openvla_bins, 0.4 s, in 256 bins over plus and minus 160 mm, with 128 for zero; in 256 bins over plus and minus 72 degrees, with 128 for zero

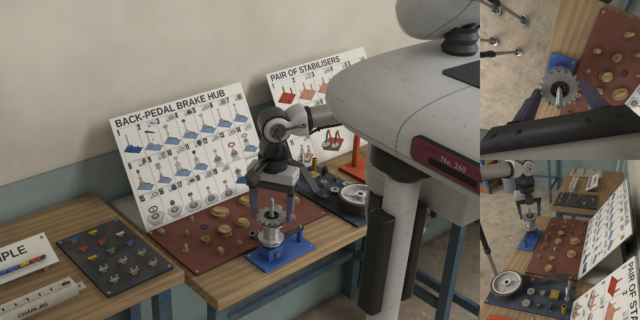R 73 122 1541, -1 89 46, -93 -17 32, 75. Camera 948, 1 -88 -47

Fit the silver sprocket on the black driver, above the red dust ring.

128 129 129 128 128 128 197
